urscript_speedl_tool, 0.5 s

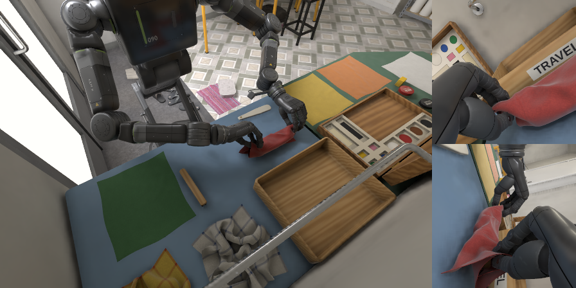R 125 602 417, 66 72 -23, 63 -35 69, 0, tips 15 39 126, 22 50 126, 4 48 126, -13 47 122, -28 49 109. L 285 625 503, 32 79 -53, -41 62 67, 0, tips 15 -42 123, 21 -56 125, 4 -56 124, -13 -52 122, -27 -54 109. Base. Camera 663, -2 82 57, 100 2 0

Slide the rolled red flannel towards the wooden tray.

speedl(in_tool([0.039, -0.005, 0.009, -0.14, 0.16, 0.08]), a=5) # right
rq_move(255) # right
set_thumb([0.000, 0.000, 0.000]) # right
set_index([0.000, 0.000, 0.000]) # right
set_middle([0.000, 0.000, 0.000]) # right
set_ring([0.000, 0.000, 0.000]) # right
set_little([0.000, 0.000, 0.000]) # right
speedl(in_tool([0.001, 0.018, 0.007, 0.00, 0.00, 0.00]), a=5) # left
rq_move(255) # left
set_thumb([0.000, 0.000, 0.000]) # left
set_index([0.000, 0.000, 0.000]) # left
set_middle([0.000, 0.000, 0.000]) # left
set_ring([0.000, 0.000, 0.000]) # left
set_little([0.000, 0.000, 0.000]) # left
set_base([0.000, 0.000, 0.000])
